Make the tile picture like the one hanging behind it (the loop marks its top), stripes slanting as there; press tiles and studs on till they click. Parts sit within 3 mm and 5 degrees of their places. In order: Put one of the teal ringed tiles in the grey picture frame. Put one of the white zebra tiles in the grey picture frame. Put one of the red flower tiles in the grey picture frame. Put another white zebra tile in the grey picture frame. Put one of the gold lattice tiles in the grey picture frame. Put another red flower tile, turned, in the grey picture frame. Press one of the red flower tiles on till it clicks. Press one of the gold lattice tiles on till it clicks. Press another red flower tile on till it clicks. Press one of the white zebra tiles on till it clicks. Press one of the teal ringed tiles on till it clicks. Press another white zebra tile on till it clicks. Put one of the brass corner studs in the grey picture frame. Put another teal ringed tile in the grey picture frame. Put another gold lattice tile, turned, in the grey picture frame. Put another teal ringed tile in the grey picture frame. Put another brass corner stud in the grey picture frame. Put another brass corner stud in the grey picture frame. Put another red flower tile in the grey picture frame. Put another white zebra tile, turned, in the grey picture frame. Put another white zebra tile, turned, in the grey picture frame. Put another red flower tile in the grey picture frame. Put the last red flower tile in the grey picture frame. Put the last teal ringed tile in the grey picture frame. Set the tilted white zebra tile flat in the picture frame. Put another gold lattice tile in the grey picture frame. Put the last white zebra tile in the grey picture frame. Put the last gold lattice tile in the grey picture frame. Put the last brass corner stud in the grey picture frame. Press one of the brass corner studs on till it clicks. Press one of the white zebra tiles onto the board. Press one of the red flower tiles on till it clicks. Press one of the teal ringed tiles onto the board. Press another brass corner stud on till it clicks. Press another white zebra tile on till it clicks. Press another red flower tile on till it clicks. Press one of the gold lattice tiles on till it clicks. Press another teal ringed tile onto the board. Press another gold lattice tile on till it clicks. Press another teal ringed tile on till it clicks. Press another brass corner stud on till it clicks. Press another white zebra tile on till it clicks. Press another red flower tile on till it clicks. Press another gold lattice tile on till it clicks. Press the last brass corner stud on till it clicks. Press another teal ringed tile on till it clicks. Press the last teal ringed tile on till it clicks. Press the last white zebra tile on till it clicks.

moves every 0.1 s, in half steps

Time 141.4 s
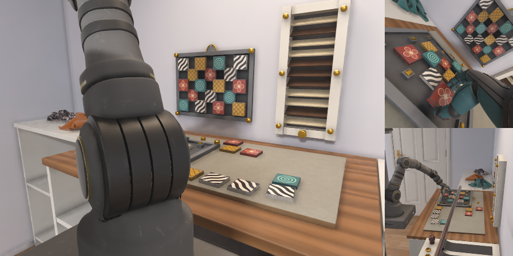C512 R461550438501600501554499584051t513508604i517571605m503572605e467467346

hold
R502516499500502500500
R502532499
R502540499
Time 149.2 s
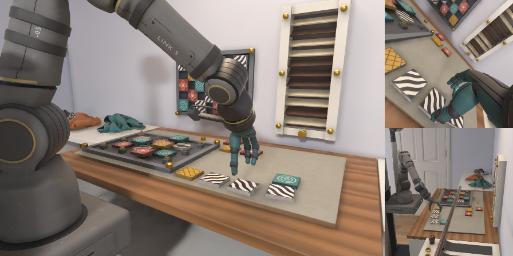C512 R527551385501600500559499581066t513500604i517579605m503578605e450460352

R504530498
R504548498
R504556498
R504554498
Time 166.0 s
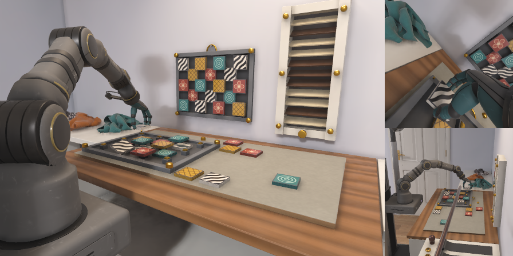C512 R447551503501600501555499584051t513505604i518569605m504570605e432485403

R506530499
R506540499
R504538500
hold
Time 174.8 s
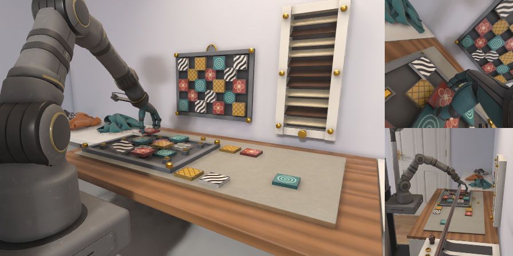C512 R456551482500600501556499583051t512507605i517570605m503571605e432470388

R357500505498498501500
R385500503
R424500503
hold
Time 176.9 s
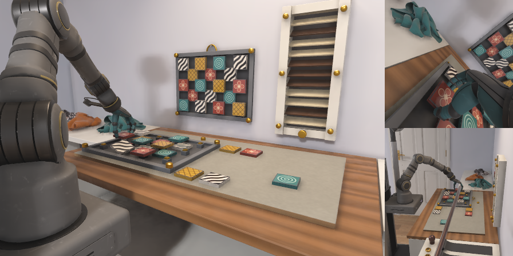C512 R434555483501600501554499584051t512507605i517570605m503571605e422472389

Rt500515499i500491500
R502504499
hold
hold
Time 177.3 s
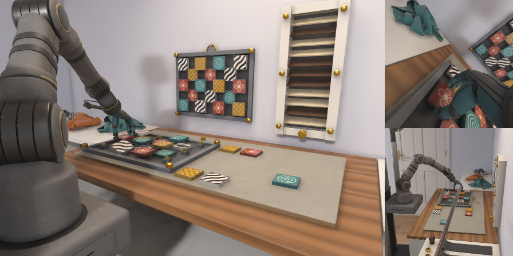C512 R434557483501600501554499584051t512507605i518570605m503571605e422473390

hold
hold
R502502499
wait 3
Rt500507500i500495500m500497500
R502500499t501500500i500499500m500499500
Rt500499500i500501500m500501500
R504496498t500498500i500502500m500502500
R510476498t500498500i500502500m500503500
R523454493t499500500i500501500m500501500
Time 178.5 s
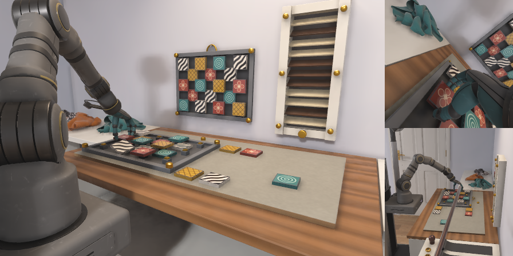C512 R434556483501600501554499584057t512504605i518573605m503574605e422472390

R562450482t500495500i500506500m500506500
R602460468t500496500
R634476457500502500500
R651488451t501499500
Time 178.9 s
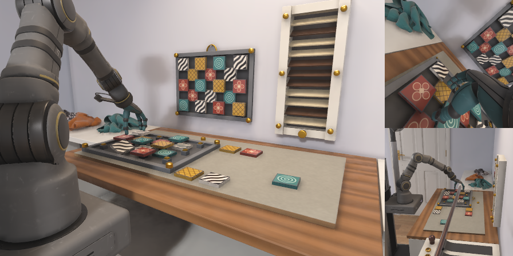C512 R448550479501600501554499584066t512501605i518578605m503579605e428469385

R658494450
R661498448500502500500
R661500448500504500500
R661500448
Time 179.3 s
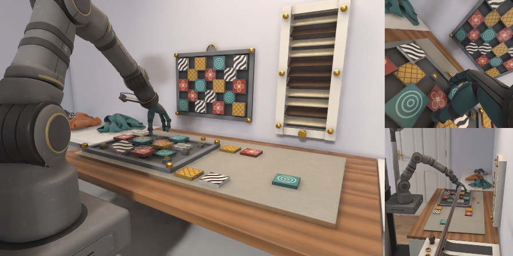C512 R472550471500600501555499583066t513500605i518578605m503579605e437466382

R661500448
R661500448500502500500
R661500448500502500500
R661498448500502500500
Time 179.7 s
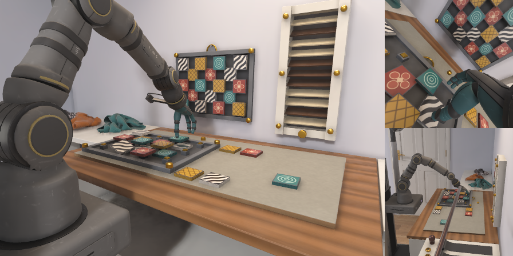C512 R495550464500600501556499583066t513500605i518578605m503579605e448467380

R661498448500504500500
R663500448
R663500448
R661500448
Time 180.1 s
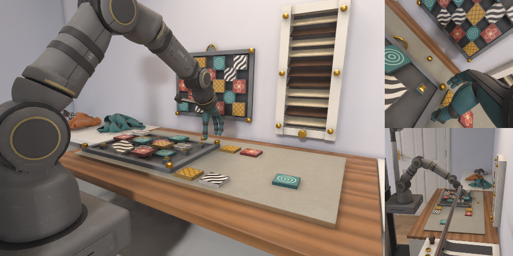C512 R519550457500600500558500582066t513500605i518578605m503579605e461471377

R661502448502502499500
R655506449
R636518456502504499500
R607526465
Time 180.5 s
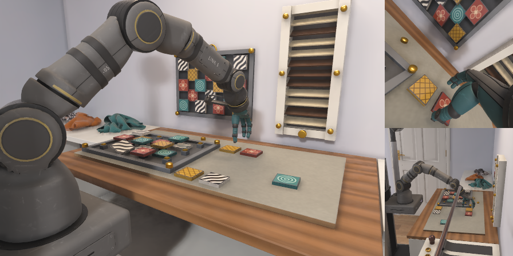C512 R541551450500600501559499581066t513500605i518578605m503579605e474478375

R569524477
R538516487
hold
hold
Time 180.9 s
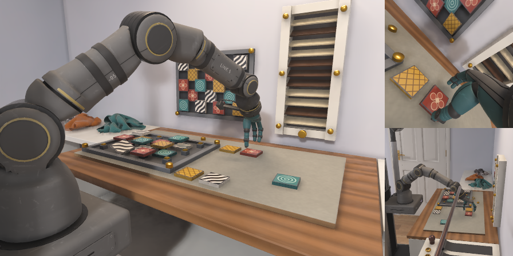C512 R548554448500600501559499581066t513500605i518578605m503579605e479483375

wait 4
R498498501
hold
hold
hold
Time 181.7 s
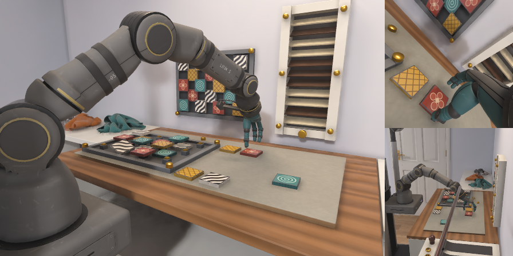C512 R547554448501600501559499581066t513500605i518578605m503579605e479483375

hold
R500516500
R498534501
R498546501
R500546500t500502500i500498500m500497500
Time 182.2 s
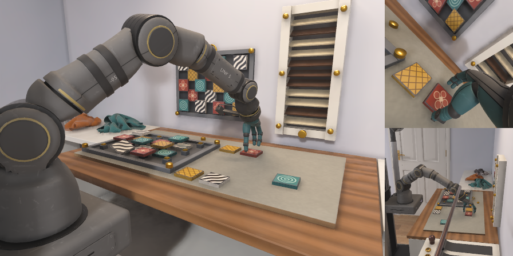C512 R547558448500600501559499581066t513500605i518578605m503579605e479484375

R500534500t500505500i500496500m500495500
Ri500496500
Rt500504500i500495500m500495500
Rt500504500i500496500m500495500
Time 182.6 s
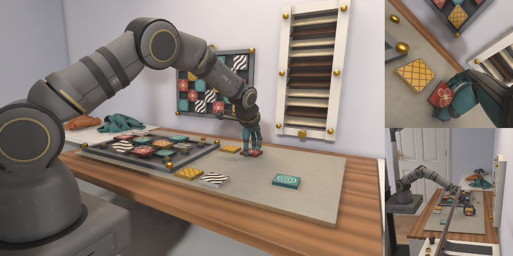C512 R547562448501600501559499581056t513505605i518573605m503573605e480486375

Rt500504500i500495500m500495500
Rt500504500i500495500m500495500
Rt500501500i500499500m500499500
Rt500506500i500497500m500498499
Rt500512500i500494500m500497499
Rt501516499i500492499m500496499
hold
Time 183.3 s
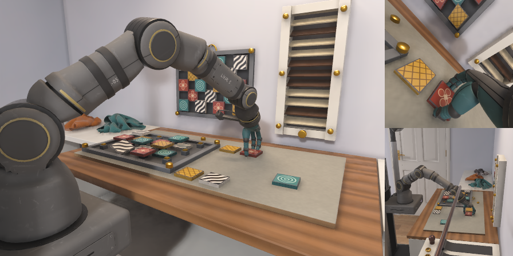C512 R547562448500600501559499581052t513506605i518570605m503571605e480486375

Ri500492500m500495500
Ri500491500
hold
R500496500
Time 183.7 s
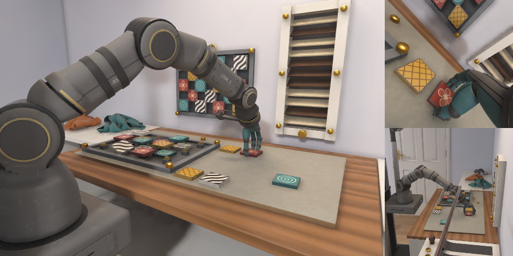C512 R547562448501600501559499581052t513507605i518570606m503571605e480486376

R499474498
R491448500
R457430498500498500500
R416428495
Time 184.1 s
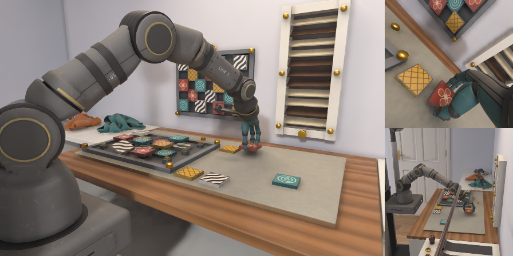C512 R545555448501600501559499581052t513507605i518570606m503571606e478483375

R377448492498496501500
R354470489498496501500
R340488489498496501500
R336498489500496500500
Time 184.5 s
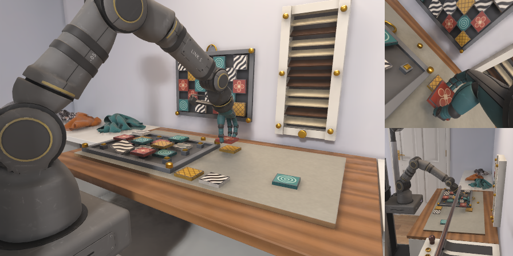C512 R524550447501600501557499582052t513507605i518570606m503571606e466470371

R334502490500494500500
R337502488
R358502489
R385502490499496503500
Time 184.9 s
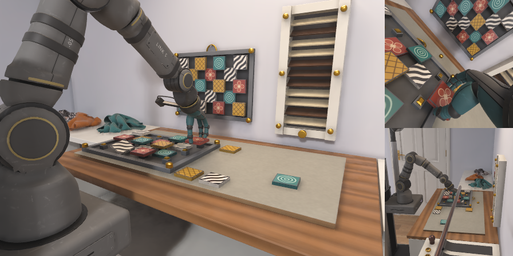C512 R501550445501600501556498583052t513507605i518570606m503571606e451463367

R424502494
hold
hold
R494500501
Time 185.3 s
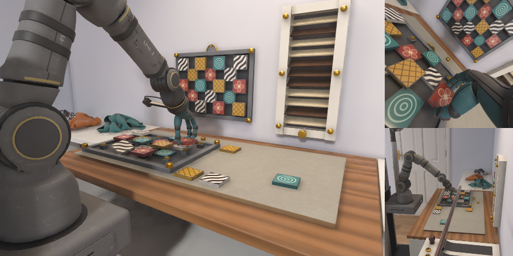C512 R493551444500600501555499584051t513507605i518570606m503571606e446461365

hold
hold
hold
R502516499
R502532499
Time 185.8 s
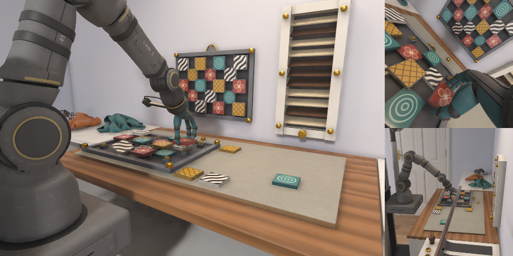C512 R493551444500600501555499584051t513507605i518570606m503571606e446461365

R502540499
R500538500
R500524500
R502514499
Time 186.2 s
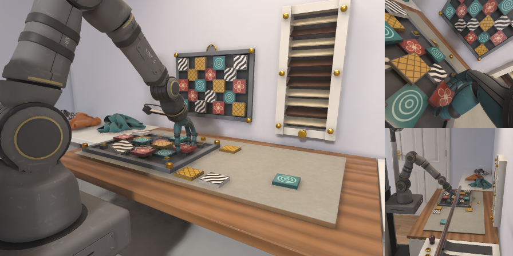C512 R493557444500600501555499584051t513507605i518570606m503571606e448462368

R502506499
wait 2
Rt500511499i499493499m501496499
R500500500t500504500i500498500m500499500
Rt500499500i500501500m500501500
R502494499t500499500i500501500m500501500
R506476495t500498500i500502500m500502500
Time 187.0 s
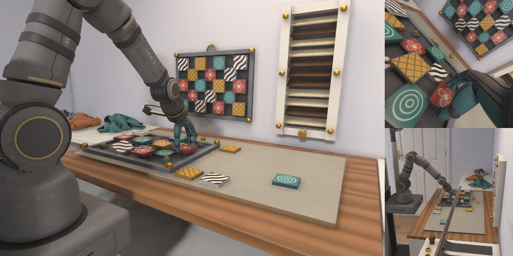C512 R493557444500600501555499584055t513505604i518572605m503572606e448462368

R518454487t500499500i500500501m500501500
R549450459t500496500i500503500m500503500
R581460433500498500500t500495500i500505500m500506500
R608478410t500496500
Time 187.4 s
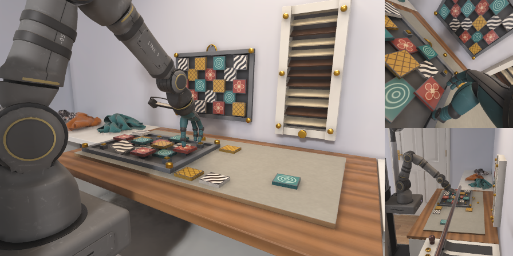C512 R500551438500600501554499584063t513501605i518576606m503577606e448461363

R621490399500496500500
R626496392i500502500e554510450
R628498391
R629498389
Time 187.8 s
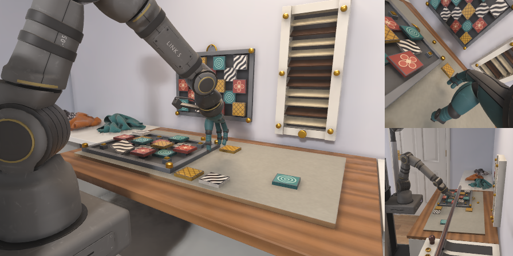C512 R518550423500600501553500585066t513500604i518579606m503579606e455462356

R629500389500496500500
R629502389
R629502389
R629504389499498498500
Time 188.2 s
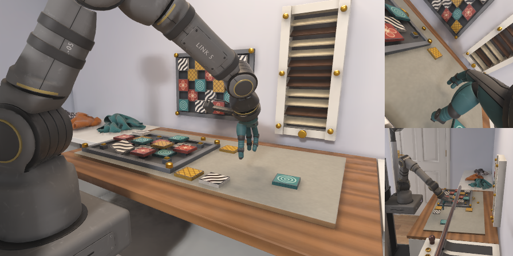C512 R537550407500600501552500586066t513500604i518579606m503579606e465466350

R624508393499498498500
R607518408
R585528427500498500500
R555524452
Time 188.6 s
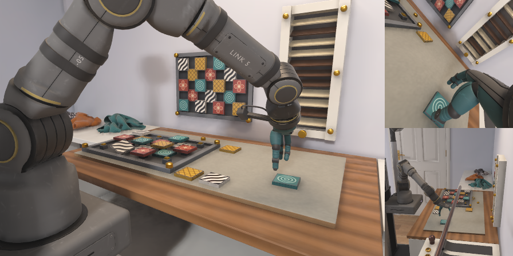C512 R553552394500600501551499586066t513500604i518579606m503579606e475473344

hold
hold
R504502498
hold
hold
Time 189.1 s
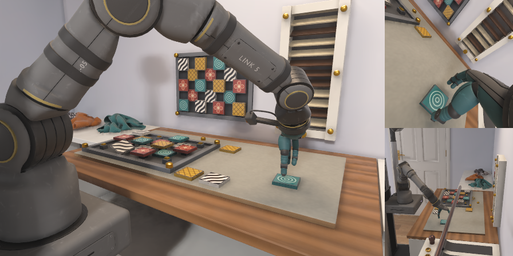C512 R556554392500600501551499586066t513500604i518579606m503579606e478475343

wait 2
R501516502
R501534502
R501546502
R501546502t500503500i500499500m500498500
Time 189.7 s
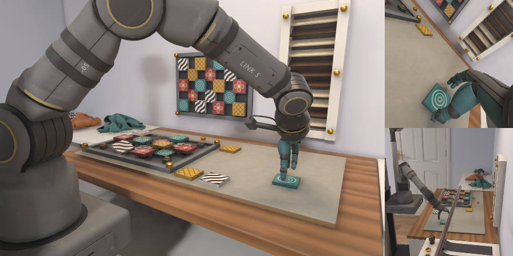C512 R556558392500600501551499586066t513500604i518579606m503579606e479477343

R500534500t500505500i500497500m500495500
Rt500505500
Rt500505500i500497500m500495500
Rt500505500i500497500m500495500
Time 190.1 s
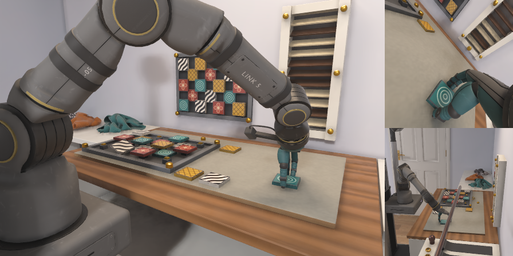C512 R556562392500600501551499586058t513505604i518576606m503574606e481478342

Rt500505500i500497500m500495500
Rt500501500i500497500m500495500
Rt500499500i500497500m500500499
Ri500496500
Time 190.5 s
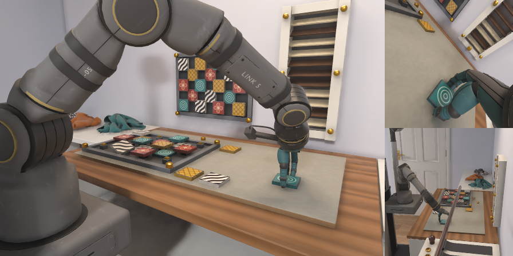C512 R556562392500600501551499586054t513506604i518573606m503572606e481478342

hold
Rt500504500i499500500m500499500
Rt500510500i500497500m500497500
Rt500515499i500494500m500495500
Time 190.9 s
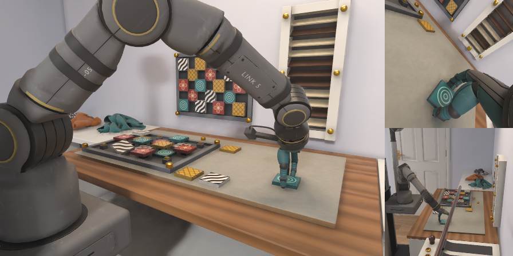C512 R556562392500600501551499586054t513506604i518572606m503572605e481478342

Rt501515499i500492500
Ri500491500m500494500
R499496503i500491499m500493499
R499474503
R494450511
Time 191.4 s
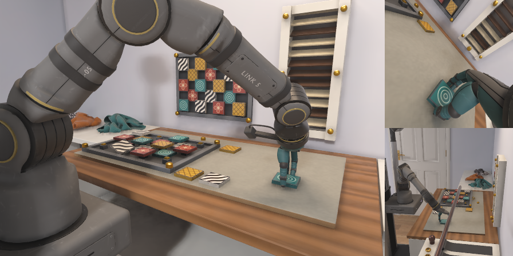C512 R555561392500600501551499586051t513508605i518571605m503571605e480478343

R478430539
R459428572
R438446602
R423466622
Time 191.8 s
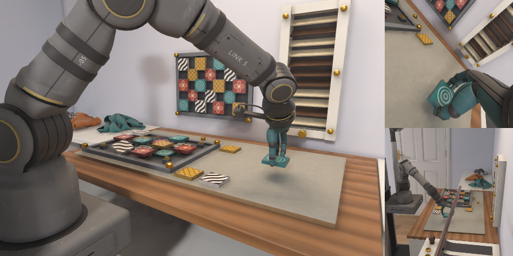C512 R550551402500600501551499586051t513507605i518571605m503571605e475473347

R411486630500502500500
R405494631
R397498628
R392500624
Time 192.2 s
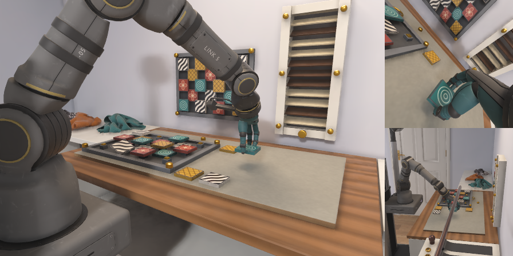C512 R536550421500600500551500586051t513507605i518571605m503571605e469468355

R385500618
R381500613
R376500607500502500500
R373500602
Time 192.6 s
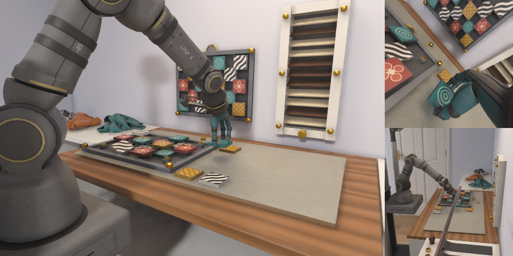C512 R518550437500600500552500586051t513507605i518571605m503571605e461465363

R368500595
R363500589
R358500580
R354498575502502499500t500515499i499492500
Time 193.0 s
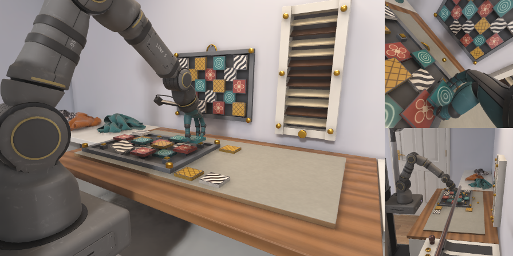C512 R498550450501600500552500585051t513507605i518571605m503571605e452463369

R350500566
R345498560
R343500552
R340500544501502502500
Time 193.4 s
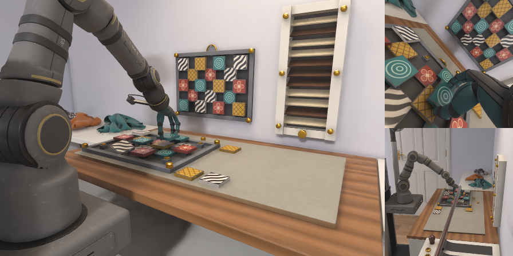C512 R476550459501600501553499585051t513508605i517571605m503571605e440462373

R338500536
R336500528
R338498521500502500500
R337498515
